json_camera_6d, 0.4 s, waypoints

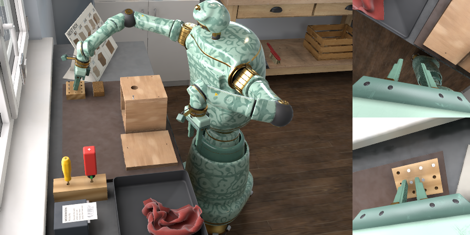R -493 -153 2091, -34 80 50, -21 -58 79, 20. L 70 78 1631, -6 80 59, -49 -54 68, 44. Base. Camera 1215, 6 -80 -59
{"right": {"position": [-0.493, -0.153, 2.091], "rotation": [-0.918, -0.161, -0.362, -0.209, -0.580, 0.787], "gripper": 0.020}, "left": {"position": [0.070, 0.078, 1.631], "rotation": [-0.871, 0.250, -0.424, -0.488, -0.542, 0.684], "gripper": 0.044}, "base": [0.000, 0.000, 0.000]}

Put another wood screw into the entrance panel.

{"right": {"position": [-0.492, -0.153, 2.092], "rotation": [-0.918, -0.161, -0.362, -0.208, -0.580, 0.787], "gripper": 0.000}, "left": {"position": [0.071, 0.078, 1.631], "rotation": [-0.871, 0.250, -0.424, -0.489, -0.543, 0.683], "gripper": 0.044}, "base": [0.000, 0.000, 0.000]}
